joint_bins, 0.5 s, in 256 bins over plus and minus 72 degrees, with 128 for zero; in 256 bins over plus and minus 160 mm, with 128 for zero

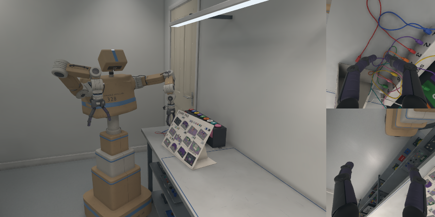R joints 145 42 -130 119 -72 33 68, 339 -320 269, 0 0 -100, 0 100 0, 126, tips 0 -74 146, 0 74 147. L joints 108 30 -122 95 -72 15 63, 400 296 112, -8 8 -99, -2 100 8, 19, tips 0 18 146, 0 -17 147. Torso joints 512. Base. Camera 1548 -1019 699, -66 71 -25, 73 68 0

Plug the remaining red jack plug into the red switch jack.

128 128 128 128 128 128 128 255 128 128 128 128 128 128 123 107 126 117 142 123 83 38 128 128 128 128 128 128 128 128 128 128
